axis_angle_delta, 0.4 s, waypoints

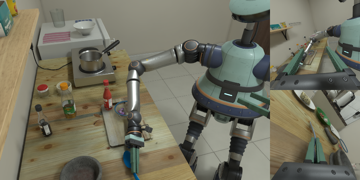R 634 -238 36, 80 46 -37, 58 -50 64, 5. L 393 68 353, -39 -92 -7, -90 39 -21, 80. Camera 1074 18 808, -70 -40 -59, -49 87 -1

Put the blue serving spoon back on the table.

right position: 0.0 0.0 -0.4; gripper: 3.0
left position: 0.0 0.0 0.0
